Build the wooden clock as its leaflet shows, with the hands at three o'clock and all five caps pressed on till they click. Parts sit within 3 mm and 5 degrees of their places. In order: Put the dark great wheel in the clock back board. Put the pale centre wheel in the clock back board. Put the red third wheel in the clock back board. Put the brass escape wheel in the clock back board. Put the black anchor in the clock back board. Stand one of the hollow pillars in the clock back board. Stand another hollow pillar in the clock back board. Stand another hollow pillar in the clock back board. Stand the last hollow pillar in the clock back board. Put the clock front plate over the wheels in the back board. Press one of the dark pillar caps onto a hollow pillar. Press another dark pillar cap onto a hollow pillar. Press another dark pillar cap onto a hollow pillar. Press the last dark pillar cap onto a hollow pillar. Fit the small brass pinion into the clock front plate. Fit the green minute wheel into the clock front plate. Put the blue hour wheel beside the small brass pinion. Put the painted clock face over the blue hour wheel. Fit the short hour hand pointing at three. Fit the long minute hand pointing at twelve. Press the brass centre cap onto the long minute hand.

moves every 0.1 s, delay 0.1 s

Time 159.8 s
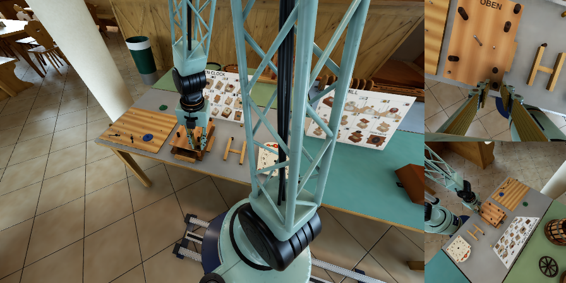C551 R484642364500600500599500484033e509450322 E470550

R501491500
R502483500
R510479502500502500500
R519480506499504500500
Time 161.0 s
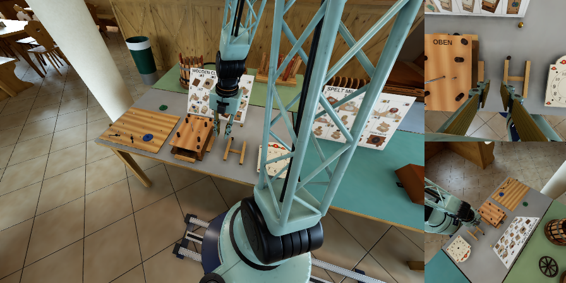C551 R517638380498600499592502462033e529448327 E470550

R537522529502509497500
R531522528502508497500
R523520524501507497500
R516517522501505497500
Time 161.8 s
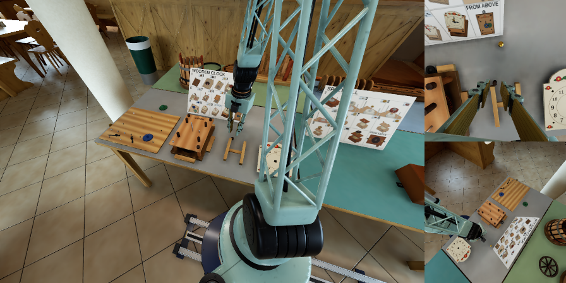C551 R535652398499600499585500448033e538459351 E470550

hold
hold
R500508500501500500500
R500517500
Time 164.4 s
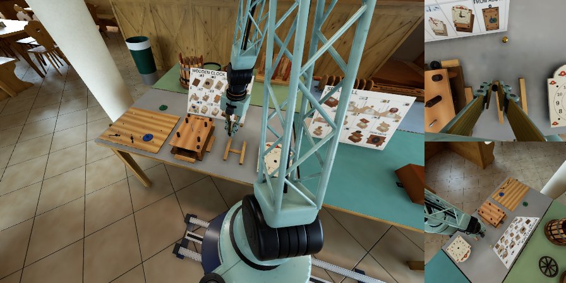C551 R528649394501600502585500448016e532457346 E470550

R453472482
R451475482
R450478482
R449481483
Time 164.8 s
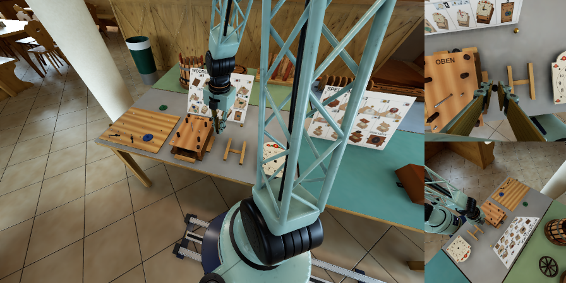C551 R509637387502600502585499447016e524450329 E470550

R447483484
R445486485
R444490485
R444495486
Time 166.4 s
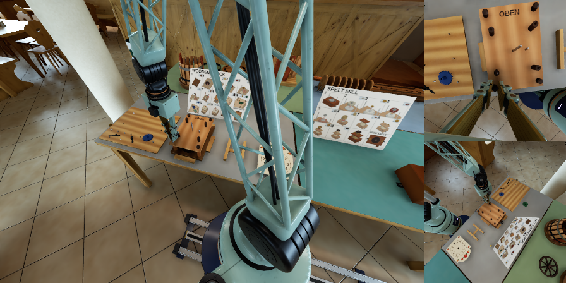C551 R451638376500600500585500447016e493455326 E470550

R500503501
R500506501
R500507501
R500506500
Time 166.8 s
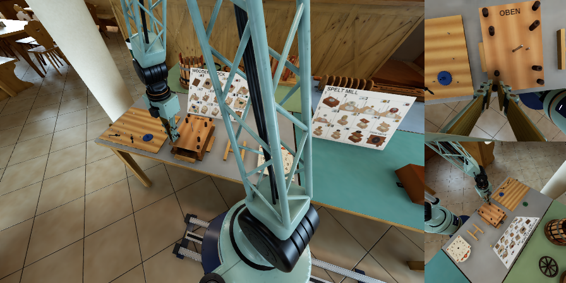C551 R451640376500600500585500448016e493456326 E470550

R500505500500500500500
R500507500
R500509500
R500510499
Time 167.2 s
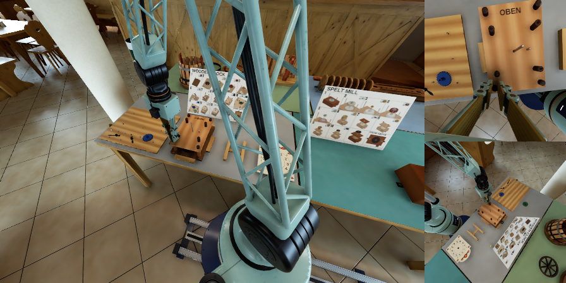C551 R451641376500600500585500447016e492456328 E470550

R500510499
R500507500
hold
hold
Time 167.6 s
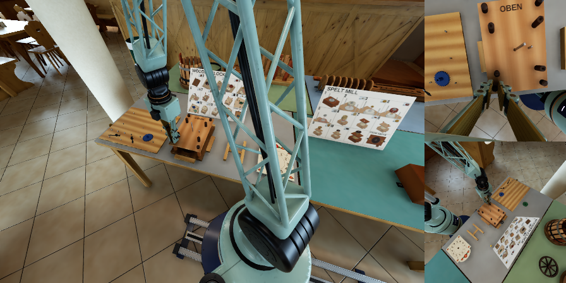C551 R451643376500600500585500448016e491458329 E470550

R500502501
R500499501
R500497501
R500496501
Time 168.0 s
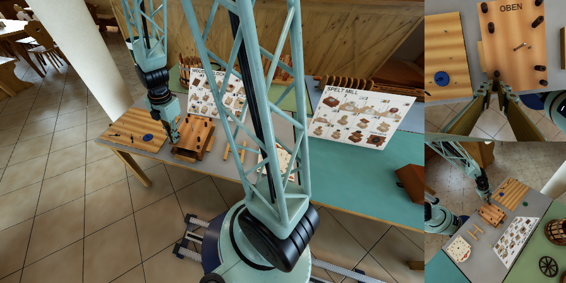C551 R451643376500600500585500447016e491458329 E470550

R500496501
hold
hold
R500498500500500500511
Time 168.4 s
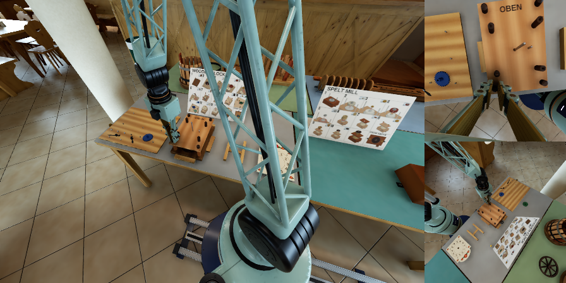C551 R451642376500600500585500447016e491457329 E470550

hold
hold
hold
R500499500
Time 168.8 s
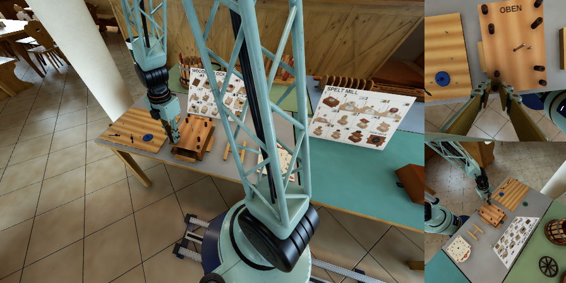C551 R451642376500600500585500447027e491457329 E470550

hold
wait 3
R499502498
R497503496
R496503495
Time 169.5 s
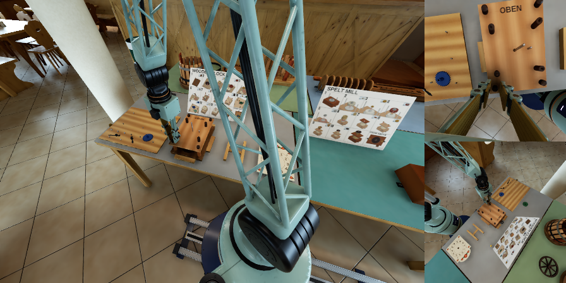C551 R451642376500600500585500447027e491457329 E470550

R497501496
R499501498
hold
hold
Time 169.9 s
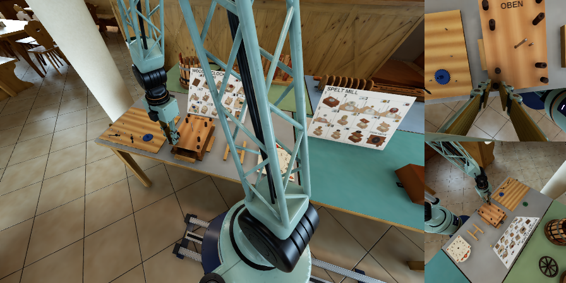C551 R450643374500600500585500447027e490457328 E470550

hold
R500500500500500500482
hold
hold
hold
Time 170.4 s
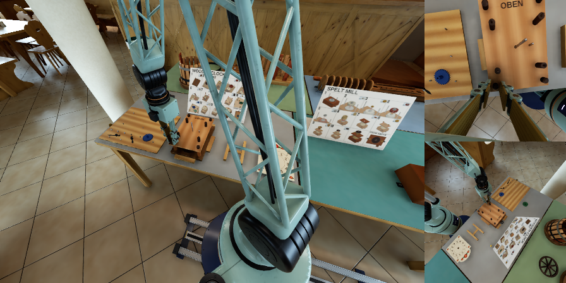C551 R450643374500600500585500448023e490457328 E470550

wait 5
R500501500
R500503500
R500505500
R500506500
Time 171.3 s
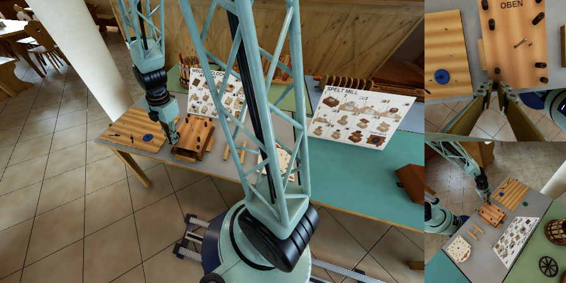C551 R450643374500600500585500447016e490458328 E470550

R500507500
R500506500
R500503500
R500500500
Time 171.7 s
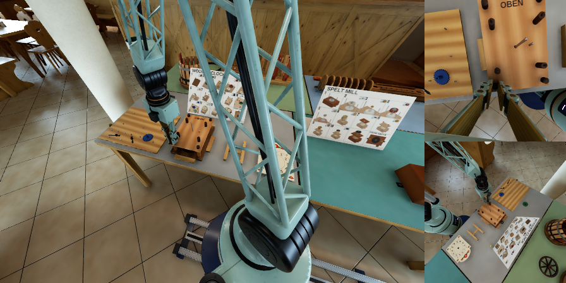C551 R450644374500600500585500447016e489458329 E470550

R500498500
R499496500
hold
R500496500
hold
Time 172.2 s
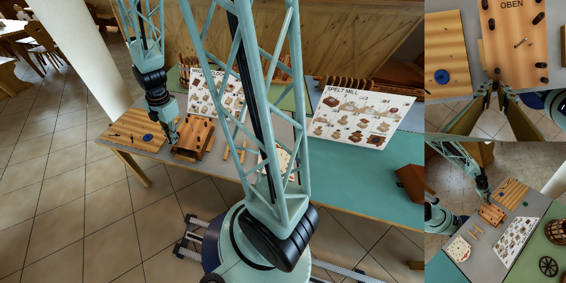C551 R450643374501600500585499447015e490458328 E470550

R500497500
hold
R500498500500500500517
hold
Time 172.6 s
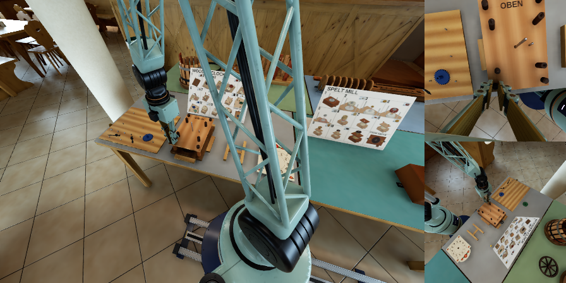C551 R450643374501600500585500447015e490457328 E470550

hold
R500498500
hold
hold
R500499500
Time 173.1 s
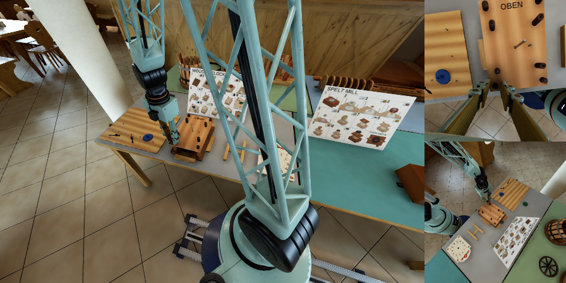C551 R450642374500600500585500447033e490457328 E470550

R500492500
R498483501
R490479504500497500500
R480480509501493500500
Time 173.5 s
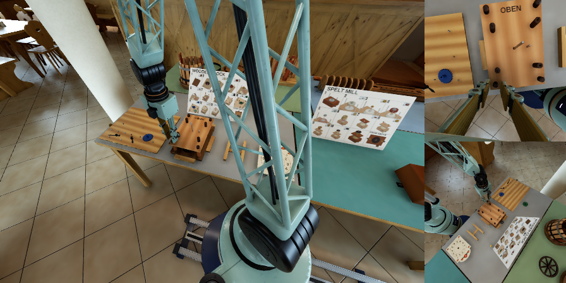C551 R449638375500600500585500448033e492456326 E470550

R470486513501488499500
R463491515501484499500
R459497518501482499500
R459499518502481500500
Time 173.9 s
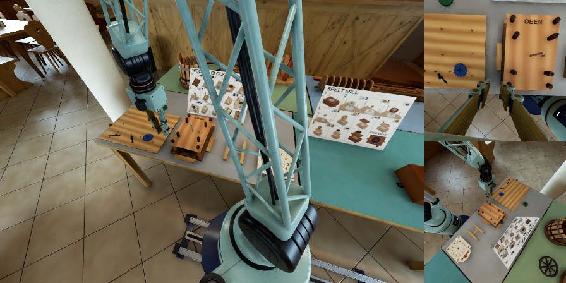C551 R436632380501600501593499464033e489456324 E470550

R459502518502481500500
R460503517502481501500
R459504518503481501500
R459504518503482502500
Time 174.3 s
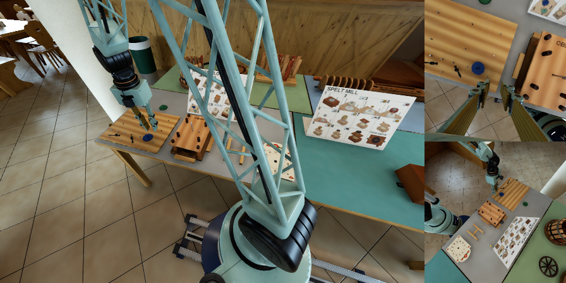C551 R419632388502600503600498492033e479462328 E470550

R458505518503482502500
R459506518502481502500
R459506518502481502500
R459506518503481502500
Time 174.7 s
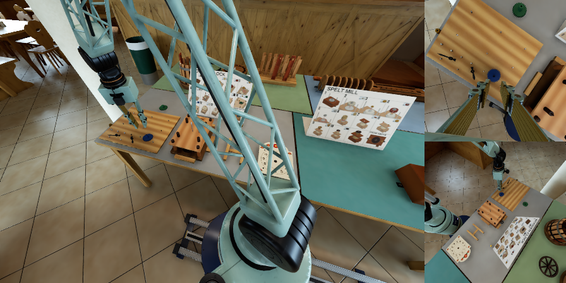C551 R402634395501600506598498519033e469469333 E470550

R459507517503482503500
R460508518503482503500
R460508519503481503500
R460508518503481503500
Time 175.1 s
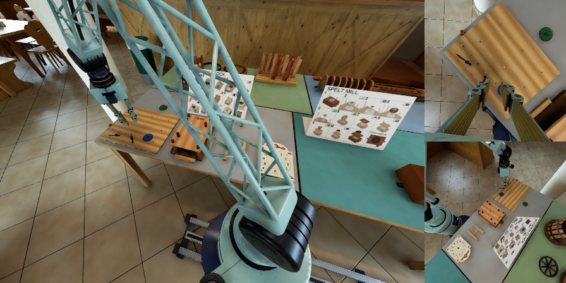C551 R385637403498600508590499544033e459477337 E470550

R460508517502482503500
R459509517502482503500
R459510517502481503500
R460510518503481504500
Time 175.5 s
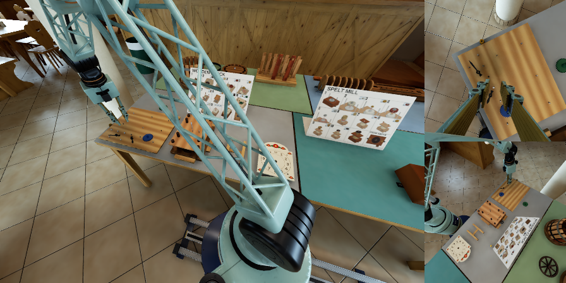C551 R368640410494600508575499566033e450487342 E470550

R460511518502482504500
R460510518502482504500
R460511518502481504500
R461512518502481504500
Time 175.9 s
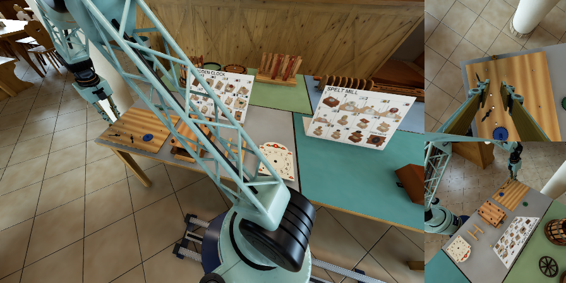C551 R351644417490599507554500584033e441499348 E470550

R463512517502483504500
R465512515501485504500
R469511514501489504500
R473512513501494503500
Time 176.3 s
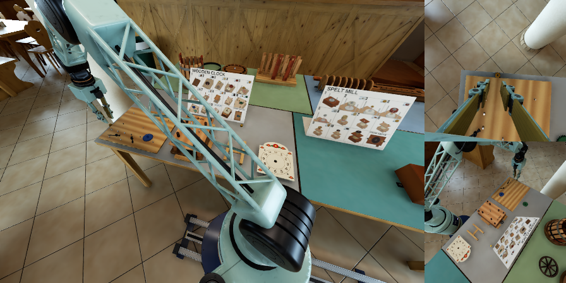C551 R338648423486599505534500594033e433513354 E470550

R480509509
R487506506501499502500
R495503503
hold
